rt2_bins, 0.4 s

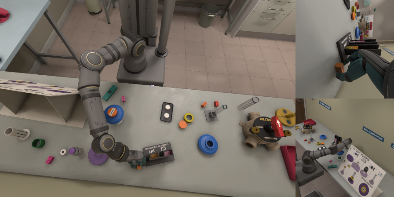R 624 95 21, 55 17 -82, -29 96 0, 17, tips 13 19 104, 13 61 106, 6 37 62. Base. Camera 596 114 680, -42 -2 -91, -10 99 3

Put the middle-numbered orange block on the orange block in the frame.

0 128 128 128 128 128 128 235 127 132 128 128 121 128 128 128 128 128 128 128
